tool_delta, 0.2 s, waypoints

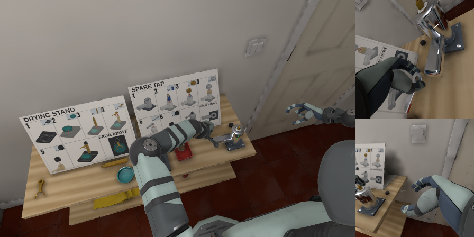R 485 740 504, -77 64 -8, -12 -2 99, 50, tips 12 8 104, 20 70 106, 5 71 105, -8 34 55. L 122 858 483, 0 100 -1, -49 -1 -87, 24, tips 13 -21 104, 20 -57 105, 5 -59 105, -8 -36 47. Base. Camera 909, -2 83 56, 100 3 0

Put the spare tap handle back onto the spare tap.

R500500500500500500500t500499501i500501500m501500500r500500500 L503499479499499490485t502475491i498513496m500513495r500501501 B500500500
